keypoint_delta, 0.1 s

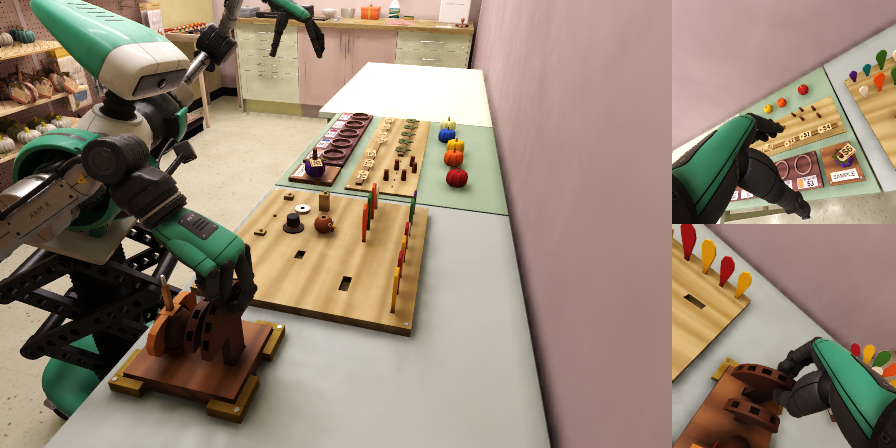R -141 385 439, 1 100 -3, 96 -2 -27, 9, tips 14 35 124, 23 59 126, 6 59 125, -10 43 56, -22 42 51. L -98 189 1152, 0 100 0, -100 0 -2, 96, tips 15 12 123, 21 -106 124, 4 -106 125, -13 -107 122, -28 -104 102. Base. Camera 502, 1 52 86, 100 -2 0

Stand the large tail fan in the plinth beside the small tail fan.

R501502499507500498489500503t503525489i498486495m499488494r500499500l501500500 L501501500 B500500500
